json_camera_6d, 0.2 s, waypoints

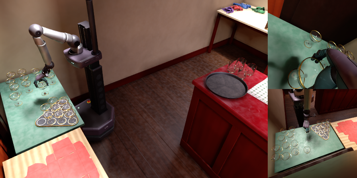R -857 -33 2008, -1 75 66, -98 13 -17, 80, tips 15 0 125, 24 95 125, 6 96 125, -10 42 56, -22 42 51. Base. Camera 1483, 0 -75 -66
{"arm": {"position": [-0.857, -0.033, 2.008], "rotation": [0.219, 0.643, -0.734, -0.976, 0.135, -0.172], "gripper": 0.080, "thumb": [0.015, 0.000, 0.125], "index": [0.024, 0.095, 0.125], "middle": [0.006, 0.096, 0.125], "ring": [-0.010, 0.042, 0.056], "little": [-0.022, 0.042, 0.051]}, "base": [0.000, 0.000, 0.000]}

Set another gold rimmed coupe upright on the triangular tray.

{"arm": {"position": [-0.787, -0.021, 2.000], "rotation": [0.167, 0.651, -0.741, -0.986, 0.101, -0.133], "gripper": 0.066, "thumb": [0.015, 0.010, 0.125], "index": [0.023, 0.090, 0.126], "middle": [0.006, 0.092, 0.126], "ring": [-0.011, 0.043, 0.056], "little": [-0.021, 0.042, 0.051]}, "base": [0.000, 0.000, 0.000]}
